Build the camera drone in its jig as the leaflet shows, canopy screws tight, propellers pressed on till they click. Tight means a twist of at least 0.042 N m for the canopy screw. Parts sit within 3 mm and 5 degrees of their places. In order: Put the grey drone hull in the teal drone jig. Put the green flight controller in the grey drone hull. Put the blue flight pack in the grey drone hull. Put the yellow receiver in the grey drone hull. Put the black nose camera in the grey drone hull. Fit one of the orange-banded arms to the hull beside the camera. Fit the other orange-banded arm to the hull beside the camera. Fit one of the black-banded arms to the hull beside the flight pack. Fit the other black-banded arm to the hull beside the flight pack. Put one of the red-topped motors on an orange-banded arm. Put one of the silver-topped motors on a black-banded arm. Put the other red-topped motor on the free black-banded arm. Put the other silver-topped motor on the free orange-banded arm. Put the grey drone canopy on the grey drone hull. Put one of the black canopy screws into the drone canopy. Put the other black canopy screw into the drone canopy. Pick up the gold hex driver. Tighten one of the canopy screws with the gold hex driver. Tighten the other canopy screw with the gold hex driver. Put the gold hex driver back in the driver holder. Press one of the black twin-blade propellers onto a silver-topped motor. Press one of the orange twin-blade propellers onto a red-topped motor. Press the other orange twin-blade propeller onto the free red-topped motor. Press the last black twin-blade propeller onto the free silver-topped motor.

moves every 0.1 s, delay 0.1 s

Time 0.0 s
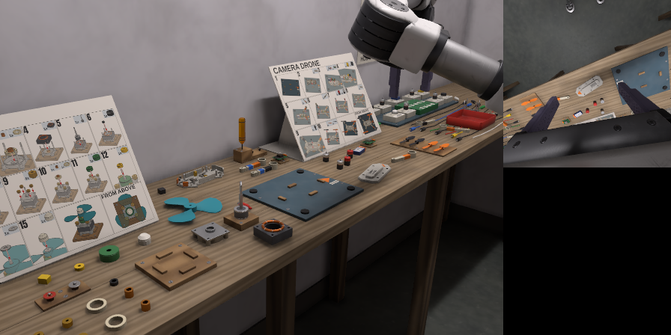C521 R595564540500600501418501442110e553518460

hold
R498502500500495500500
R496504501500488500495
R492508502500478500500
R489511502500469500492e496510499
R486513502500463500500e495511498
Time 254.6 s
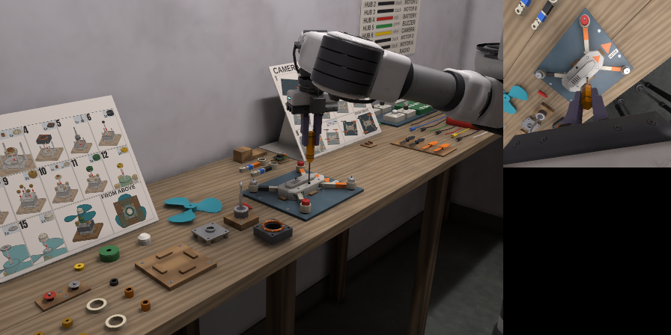C521 R533591526500600501594500534017e534529434

R500499499500439500500e501497501
R500499499500439500500
R500499500500439500500e499502501
R500498500500439500500e499502501
R500499500500440500500
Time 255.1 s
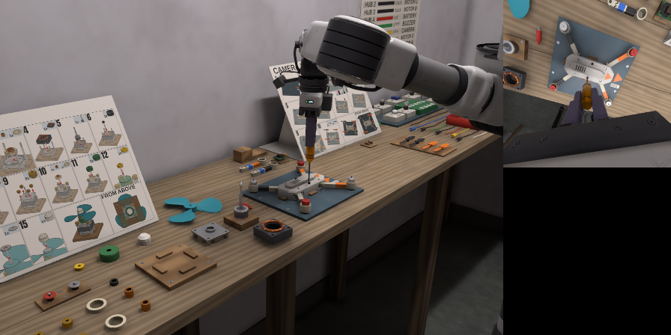C521 R533591525499600501513500599017e536524435

R500498500500440500500e499501501
R500498500500443500500e499502501
R500499500500463500500
R500500499499485500500
hold
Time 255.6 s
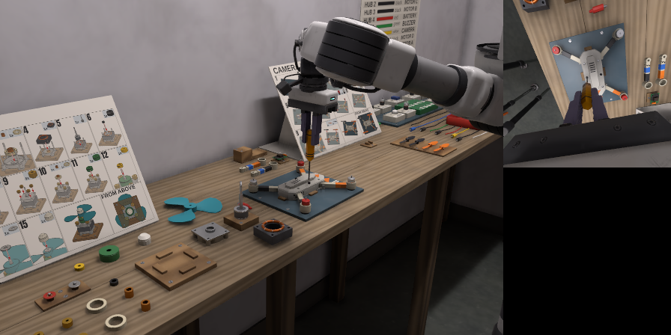C521 R533590525499600500426500567017e536524435

R500500500500500500500
hold
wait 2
R500502500500497500500
R500505500500495500500
R500507500
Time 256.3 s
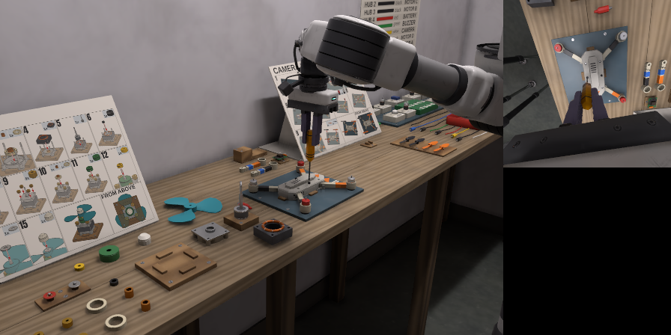C521 R534591525499600500423500564017e536524435

R500506500500503500500
R500504500500524500500
R500502500500547500500
R500502501500560500500
R500502501500563500500e494522499
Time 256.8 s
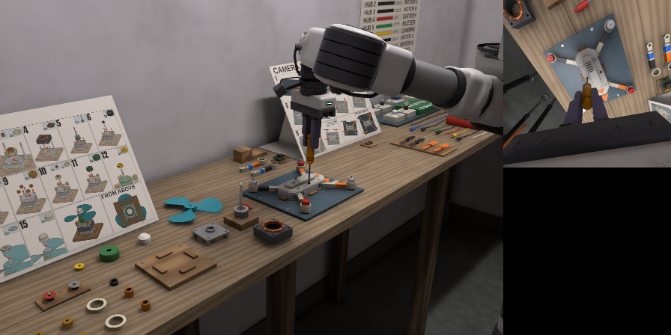C521 R534593525499600500456500590017e534527435

R500502500500563500500
R499502500501563499500
R500502500500563499500
R500502501500563500500
R500502501500563500500
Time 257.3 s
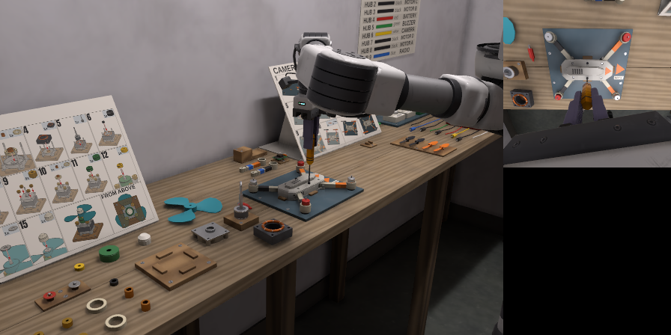C521 R533593526499600501561500579017e532536434

R500502501500563500500
R500502501500563500500
R500502500501563500500
R500502500501563499500e498518500
R500502500500564500500
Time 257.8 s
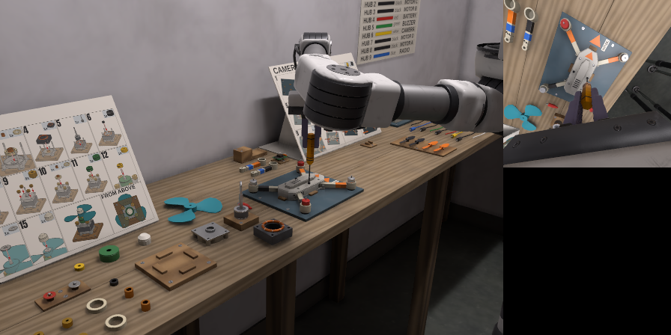C521 R534593525500600501595500469017e531544435

R500502501500564500500
R500502501500563500500
R500502500500563500500
R500502500500563500500e501496498
R500502500500563499500
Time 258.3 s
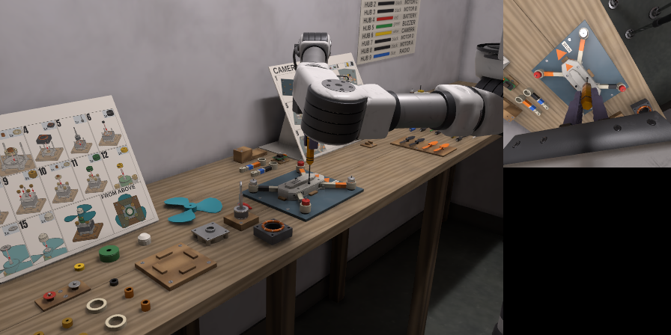C521 R534593525500600500524500403017e530548436

R500502500500563500500e500500499
R500502500500563500500
R500502500500563500500
R500502500500563500500
R500502500500559500500
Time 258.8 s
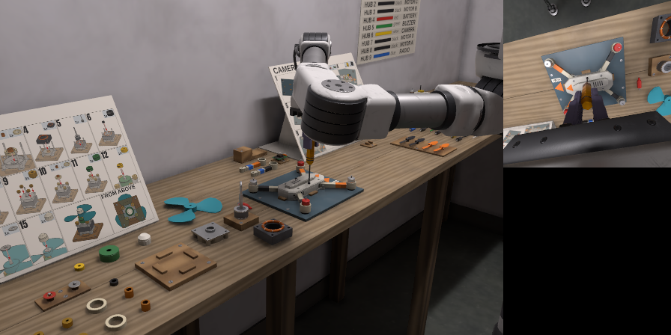C521 R534593525500600500423500436017e530548436

R500499500500538500500
R500496501500511500500e501487500
R500495501500479500500e503475496
R500497500500454500500
R500499500500442500500
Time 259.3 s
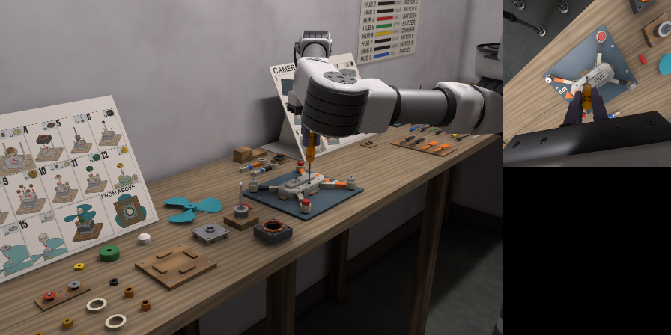C521 R534592526499600500411499455017e530545436

R500500500501439500500
R499500500501439500500
R500499500500439500500
R500499500500439499500
R500500501500439500500
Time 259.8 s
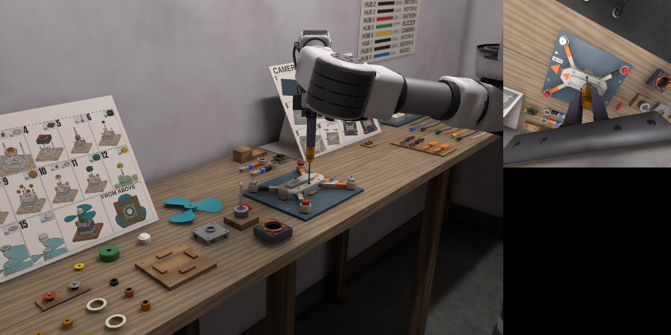C521 R534591526500600500498500400017e532538435

R500500500500439500500
R500500500500440500500e502492499
R500500500501440500500
R499500500501439500500
R499500500500439500500
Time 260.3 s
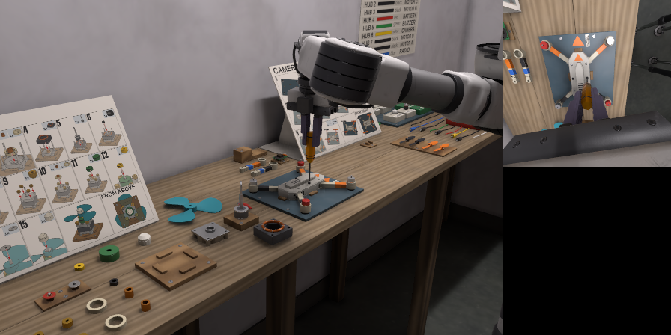C521 R534592526500600501587500452017e533532434

R500500500500439500500
R500500500500439500500e505484502
R500499499500439500500e501498499
R500499499500439500500e500500500
R500499500500439500500e501497501
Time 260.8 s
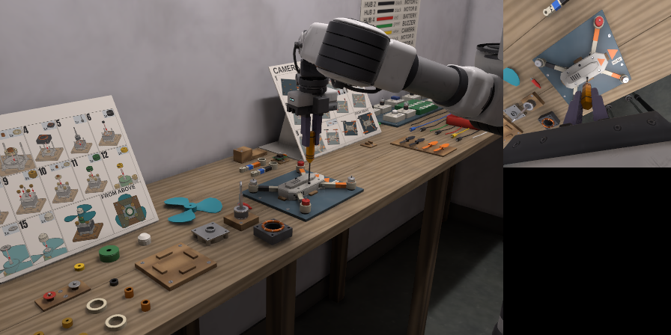C521 R533591526500600501577500564017e535525434

R500499500500439500500e501495502
R500499500500439500500e498505501
R500498499500439500500
R500499500500439500500e498505501
R500498500499439500500e498503501
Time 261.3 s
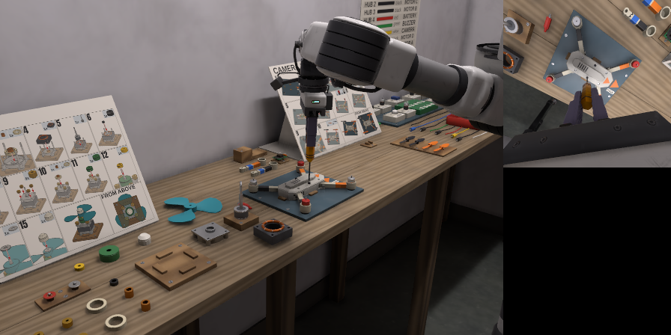C521 R533591525499600501489499599017e536524434

R500499500500443500500
R500499499500464500500
R500499500500486500500
hold
R500500500
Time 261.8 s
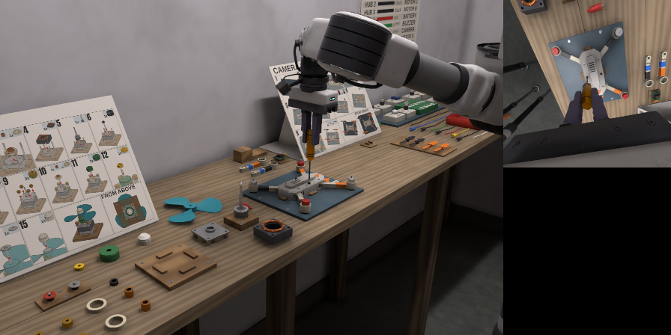C521 R533590525499600500431499572017e536523435

R500500500500500500500
hold
R500500500
hold
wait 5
R500501500500494500500
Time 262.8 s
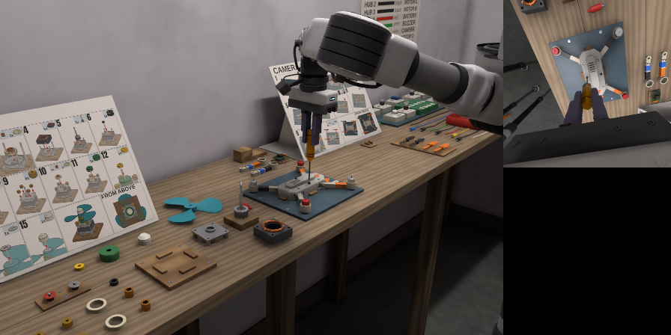C521 R533590525499600500431500572017e536523435

R500502500500489500500
R500502500500487500500
R500502500500488500500
R500502500500492500500
R501502500
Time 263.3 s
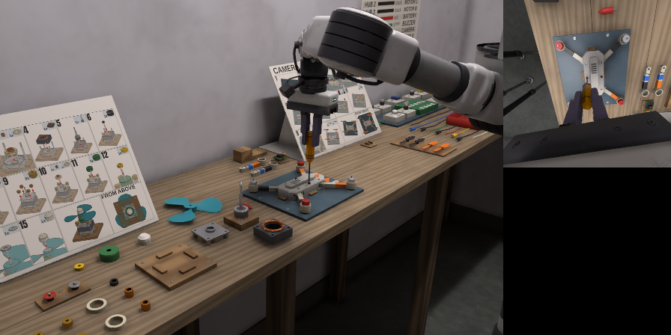C521 R533592525499600500418500558017e536521435

R500504500
R500505500500504500500
R500504500500524500500
R500502500500545500500
R500502500500557500500
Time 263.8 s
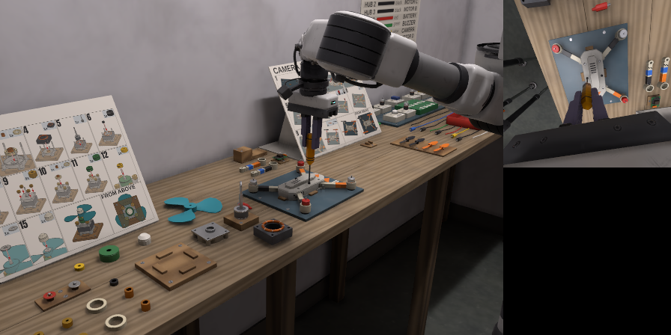C521 R534593525499600500433500574017e536523435

R500502500500560500500e494521498
R500502500500560500500
R500503500500560500500
R500503501500560500500
R500502501500560500500
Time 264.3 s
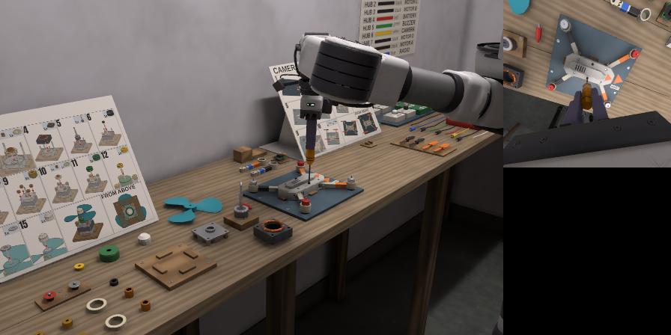C521 R534593525499600501531500595017e533531434

R500502501500560500500
R500503500500560499500
R500503500500560500500e497518499
R500503500500560500500
R500504501500560500500
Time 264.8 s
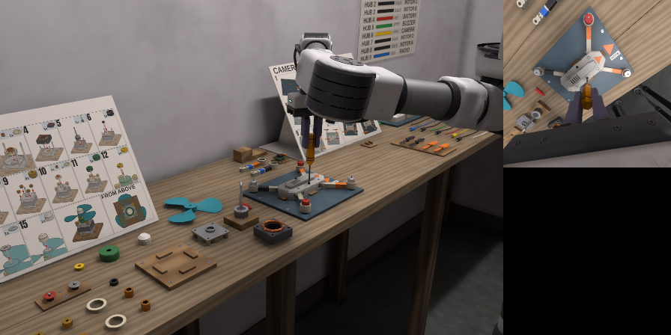C521 R534593526499600501600501509017e532540434

R500504501500559499500
R500505501500559499500
R500505500500560500500
R500505500501560500500
R500506500500560499500
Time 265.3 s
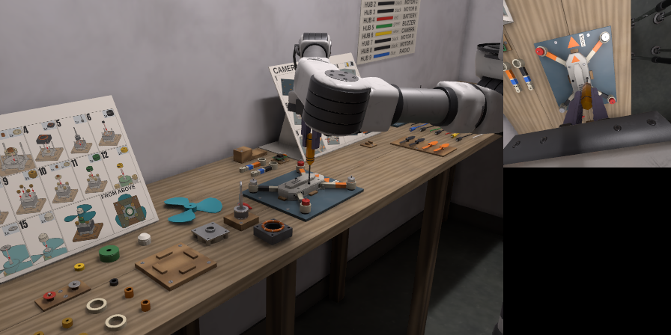C521 R534593526500600501565501424017e531544435

R500506501500560499500
R500506501500560500500
R500506500500560500500e500502499
R500506500500560499500e501495498
R500506500500560499500
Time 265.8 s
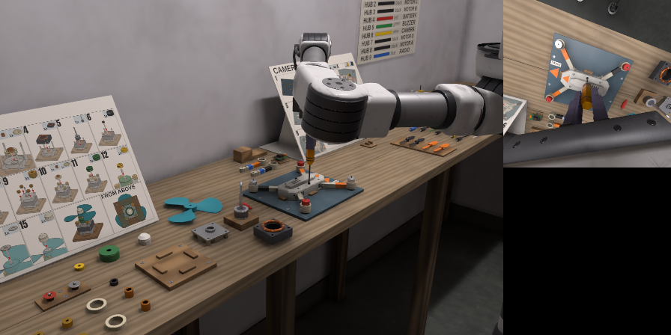C521 R534593525500600500466500406017e530548436

R500506500500556500500
R500506500500537500500
hold
hold
hold
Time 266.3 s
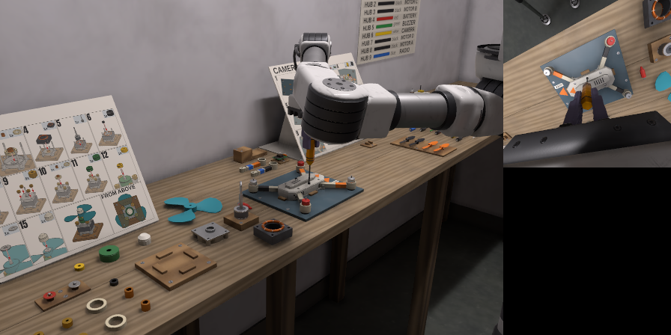C521 R534593525500600500417500444017e530548436

R500504501500487500500
R500501501500476500500
R500498500500480500500
R500495500
R500495500
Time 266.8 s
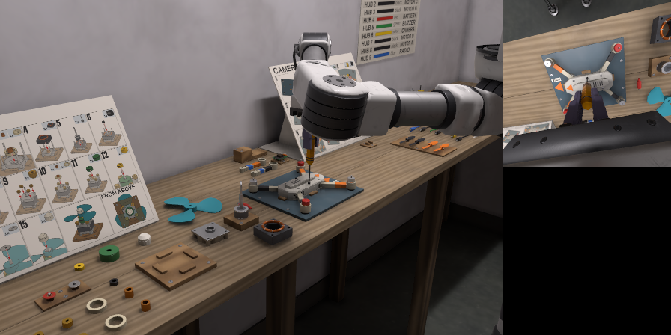C521 R534592525500600500432500427017e530546436

hold
hold
R500493500
R499485502
R491483514
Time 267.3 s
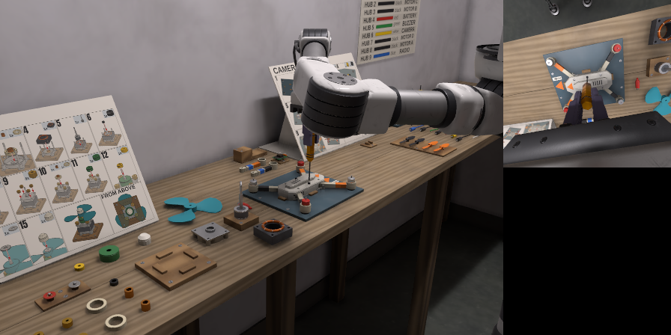C521 R534590525500600500432500426017e530545436

R482486528e494481527
R475492538500501499500e494476536
R472497542500501500500
R471500544
R471501545501501501500
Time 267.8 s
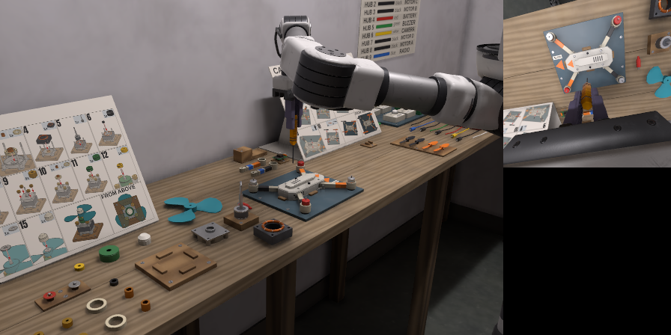C521 R523585542501600499432500427017e528537450

R471501545
R471500545
R471500545500501501500
R471501545
R471501545500501501500
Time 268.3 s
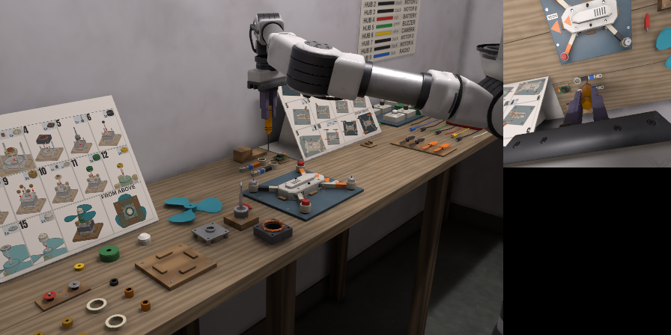C521 R507585568501600499430500428017e527538480

R471501544501501501500
R472504542
R475509538
R483514526500501501500
R491515513
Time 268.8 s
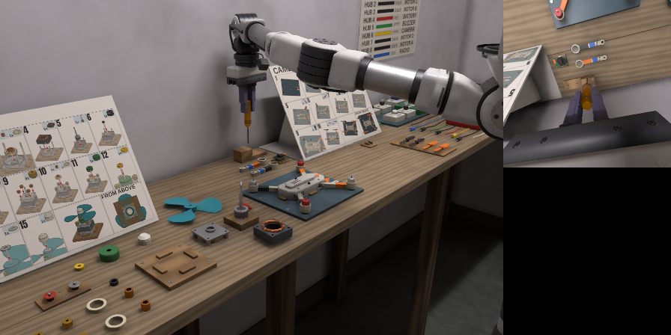C521 R495587586502600500430501429017e534540504

R496511503
hold
hold
hold
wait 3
R498501502
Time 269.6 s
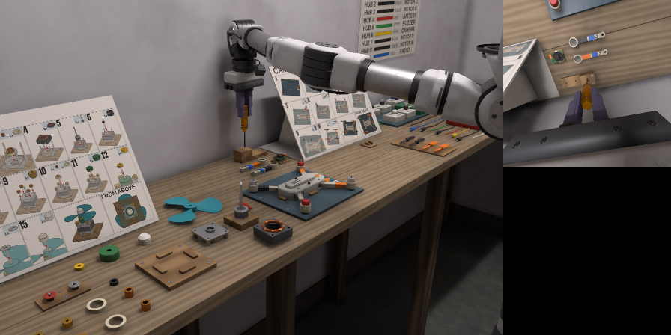C521 R493591588501600500429500430017e536542509

R496502503
R495503503
R496504502500500501500
R498504501
R499503501
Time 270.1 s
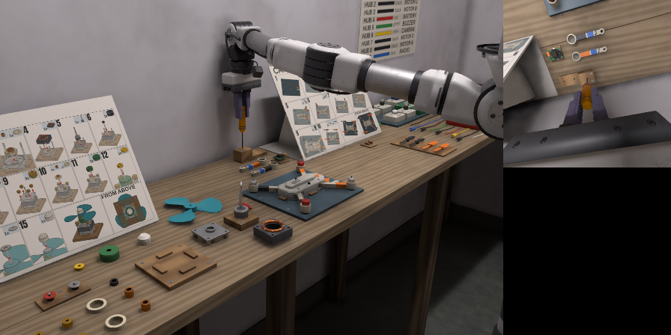C521 R492592589500600500429500430017e538543512

R499503500
R500503500
hold
hold
hold
R500507500
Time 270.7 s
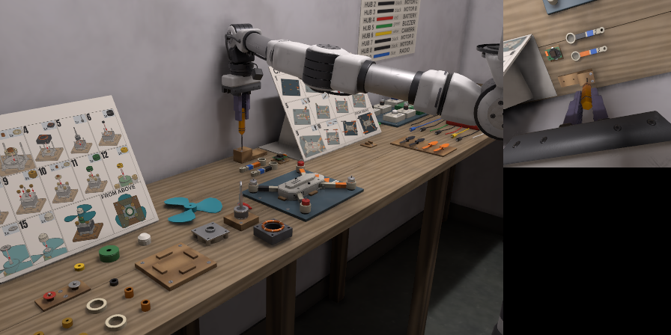C521 R491593589500600500429500430017e538543512

R500514500
R500519500
R500516500
R500510500
hold
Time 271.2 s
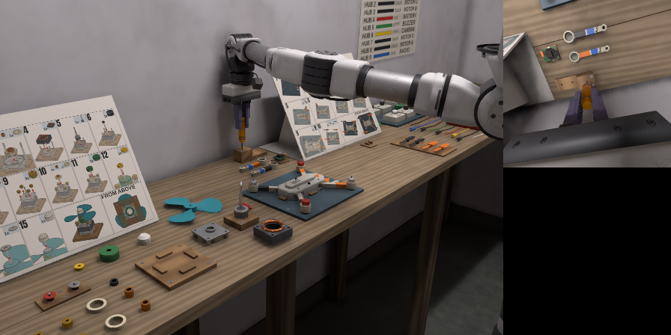C521 R492600589500600500429500430017e537546511

hold
R500501500500500500523
hold
hold
hold
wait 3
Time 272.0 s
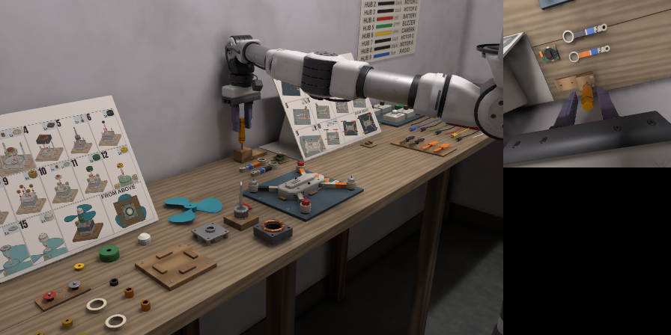C521 R491601589500600500429500429040e537547511

hold
R500491501
R501481500
R507468499500497500500
R516465498500492500500
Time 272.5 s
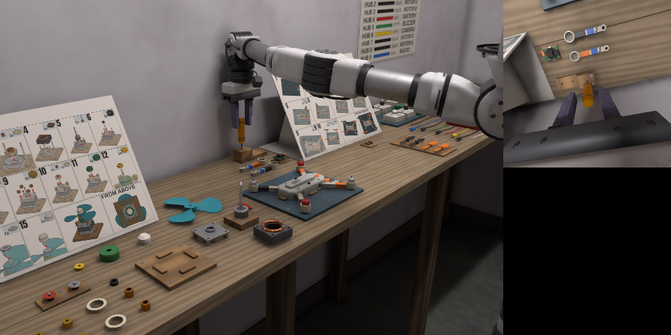C521 R492596589500600500429500429040e537543511

R533477497500485500500
R548496496500479500500
R556507494500475500500
R558508495500474499500
R558508496500475499500
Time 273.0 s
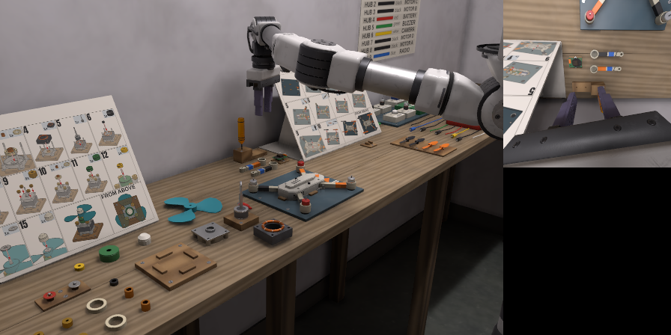C521 R513589587499600500456500410040e532539498

R558508499500475499500
R558509503500476499500
R557509508500478499497
R556509512500480500500
R555509515500481500496
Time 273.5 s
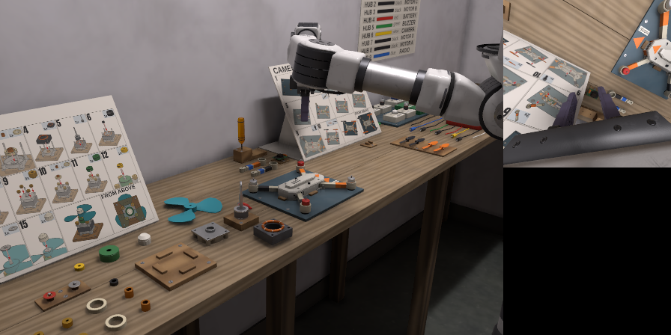C521 R540593588500600500493500400040e532539497

R554509518500482500500
R553509522501483499500
R552509525501485499500
R551509526500486500496
R550509527500486500500
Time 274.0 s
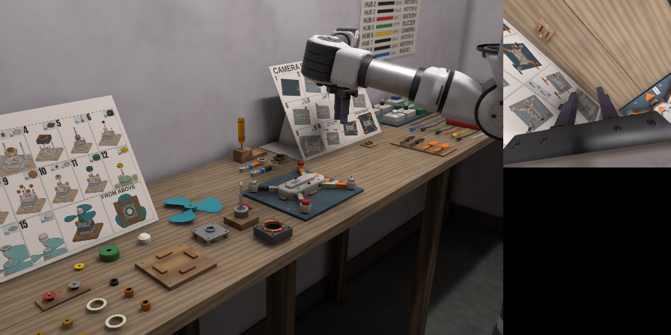C521 R567597598500600501524501403036e538539511

R550509527500487500500
R549510527501487500500
R550510527501487500495
R550509527501486500500
R550509528500486500500
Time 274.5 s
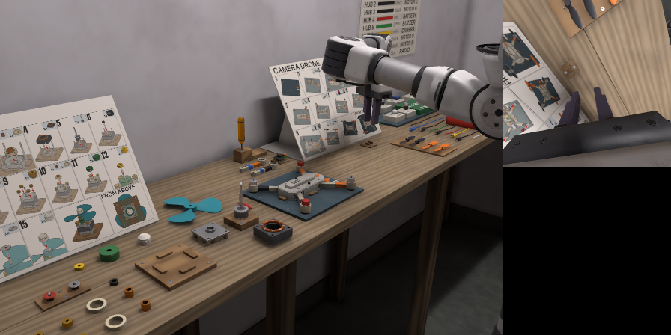C521 R593602612500600500547500412027e553541530

R550509528500487500500
R549510527501487500497
R547513525501488500500
R541518523501489500500
R528520515501493500500
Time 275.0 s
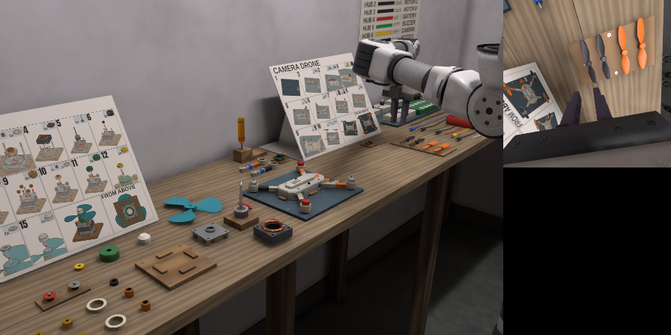C521 R619608625500600500567500426024e574545546

R513519507501496500500
R502512502
R500504501
hold
hold
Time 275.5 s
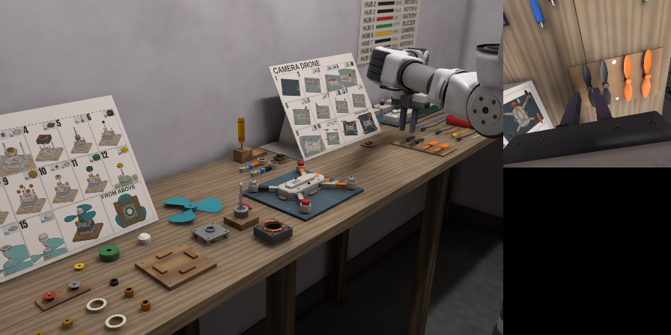C521 R627615630500600501572500431024e582549550

hold
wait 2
R501504498
R501508497
R501513497500501500500
R500514498
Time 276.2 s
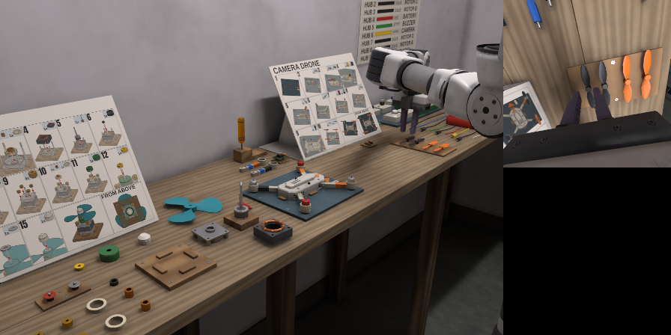C521 R627616629500600501572501431024e582550550

R501513499
R500510500
hold
hold
R500500500
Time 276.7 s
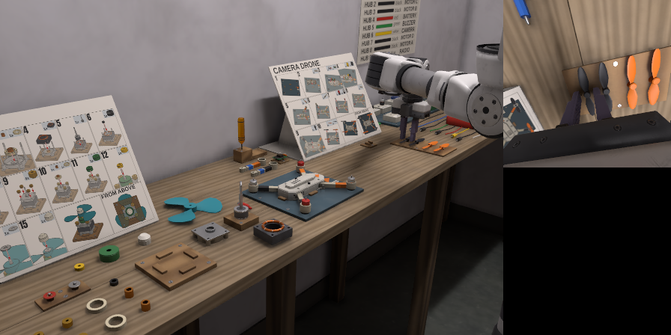C521 R627622628500600501572501430024e582553550

R500500500500500500476
hold
hold
hold
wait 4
R500492500
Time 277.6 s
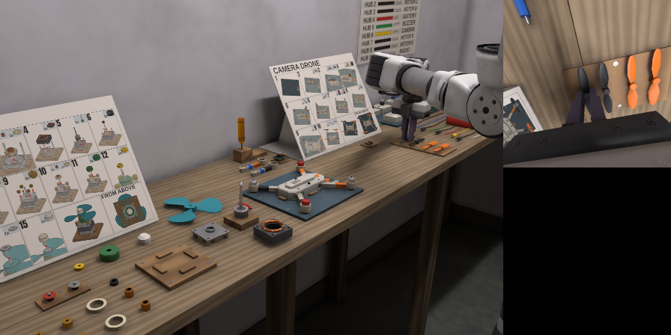C521 R627622629500600501572501430012e582553550

R500482499
R497468495
R492461489
R482470476
R473485463499500500500
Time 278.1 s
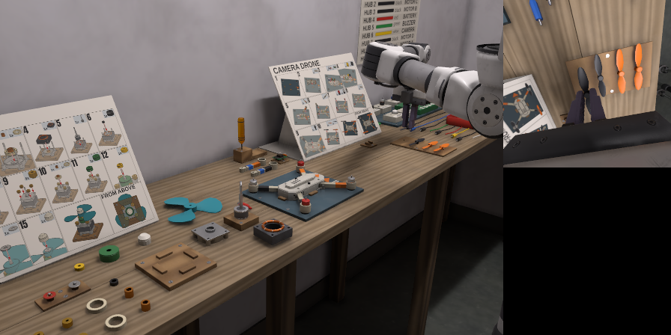C521 R625609625500600501571501430012e578546548

R468496456
R467499454e453497467
R468501454
R468501454
R467501455
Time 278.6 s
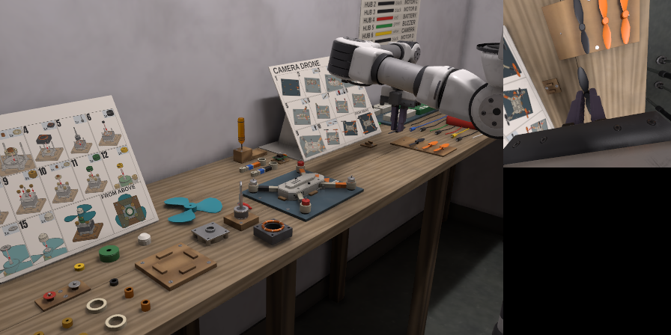C521 R609607603500600501571501430012e555542533

R467500455
R467500454
R467500454
R467501454
R468501455
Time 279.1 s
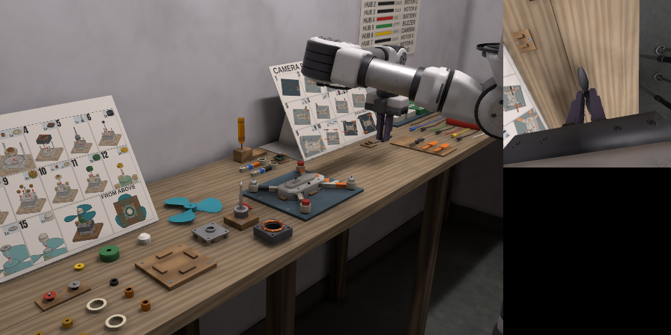C521 R592607579500600501571501430012e537539510

R468500455
R467500455
R467500455
R468500455
R468500455e494503441
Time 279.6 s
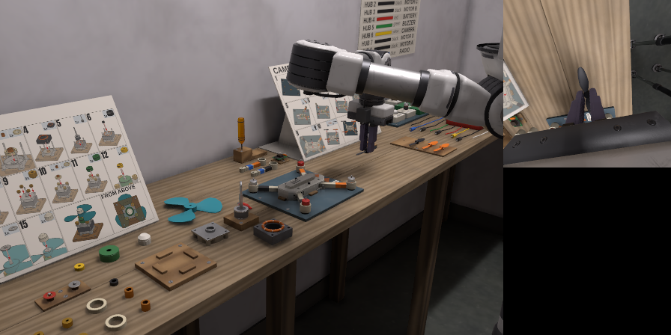C521 R575607556500600501571501430012e527538482

R468500455
R468502456
R471504459499501500500
R480509471
R489512484
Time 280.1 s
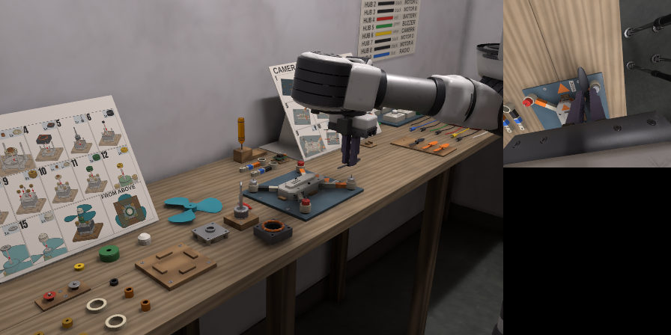C521 R559608534500600501571501429012e527539451

R496509494
hold
R500500500
hold
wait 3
R504501500
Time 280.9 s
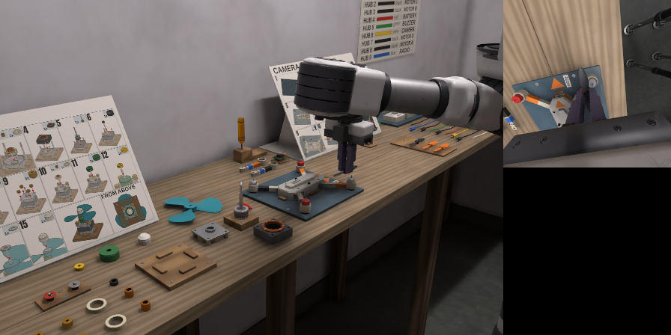C521 R557611531499600500571501429012e528540446

R507501499
R509501499
R509501499501500499500
R506501500
hold
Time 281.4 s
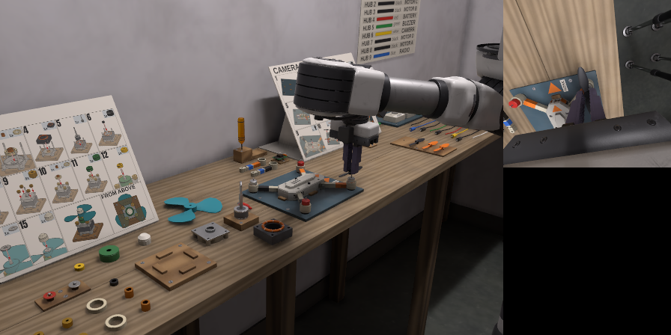C521 R561611531500600501571501429012e528540447

R500501500
R500502500
R500503500
R500503500
hold
